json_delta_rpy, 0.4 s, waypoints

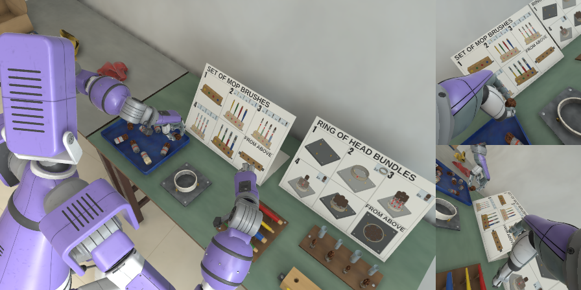R 497 -314 171, 46 10 -88, 59 71 39, 96, tips 15 -12 123, 21 106 124, 4 106 125, -13 107 122. L 509 34 130, 9 -10 -99, -98 19 -10, 8, tips 15 -33 124, 15 -66 125, 7 -44 63, -10 -42 57. Base. Camera 37 -623 1062, 46 43 -78, 69 -72 0

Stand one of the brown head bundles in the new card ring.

{"right": {"position": {"x": 0.0, "y": 0.1, "z": -0.3}, "thumb": {"thumb_x": -0.1, "thumb_y": 0.1, "thumb_z": 0.0}, "index": {"index_x": 0.0, "index_y": -0.1, "index_z": 0.0}, "ring": {"ring_x": 0.0, "ring_y": -0.1, "ring_z": 0.0}}, "left": {"position": {"x": -34.4, "y": -67.9, "z": -3.6}, "rotation": {"roll": -27.6, "pitch": 7.9, "yaw": -9.7}, "grip": 0.00, "thumb": {"thumb_x": 1.1, "thumb_y": -12.5, "thumb_z": -3.9}, "index": {"index_x": 2.1, "index_y": 12.5, "index_z": -3.7}, "middle": {"middle_x": 0.0, "middle_y": -0.2, "middle_z": -0.2}, "ring": {"ring_x": 0.0, "ring_y": -0.2, "ring_z": -0.1}}}
